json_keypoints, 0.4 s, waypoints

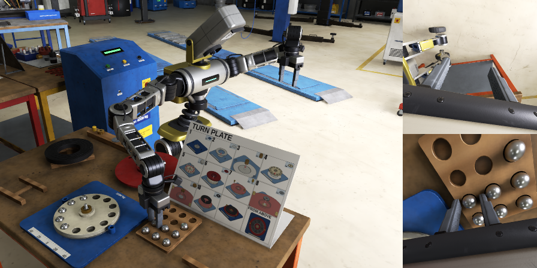R 398 -596 28, 0 0 -100, 99 -10 0, 34. L 390 201 317, 0 0 -100, 97 -25 0, 70. Base. Camera 1100 -1151 793, -60 66 -45, 74 68 1
{"right": {"points": [398.7, -596.1, 147.7, 371.1, -593.5, 27.9, 425.3, -599.0, 27.6]}, "left": {"points": [390.3, 200.1, 436.9, 433.9, 189.0, 316.9, 346.5, 212.0, 317.0]}, "base": [0.0, 0.0, 0.000]}

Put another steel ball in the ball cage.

{"right": {"points": [397.8, -595.9, 145.0, 377.8, -594.1, 25.1, 417.0, -598.1, 25.0]}, "left": {"points": [390.2, 200.2, 437.0, 433.8, 189.0, 316.9, 346.4, 212.1, 317.0]}, "base": [-0.2, 0.0, 0.000]}
